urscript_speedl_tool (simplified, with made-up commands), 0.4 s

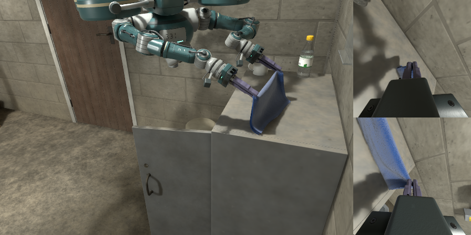R 250 392 836, 75 46 -47, 14 -81 -57, 4. L 413 391 1073, 80 52 -30, 23 -73 -64, 4. Camera 1435, -3 49 87, 100 7 0

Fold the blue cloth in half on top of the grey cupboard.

right: speedl(in_tool([-0.063, -0.102, -0.043, 0.20, -0.04, -0.05]), a=5)
right: rq_move(237)
left: speedl(in_tool([-0.062, -0.126, -0.062, 0.53, -0.34, 0.06]), a=5)
left: rq_move(236)
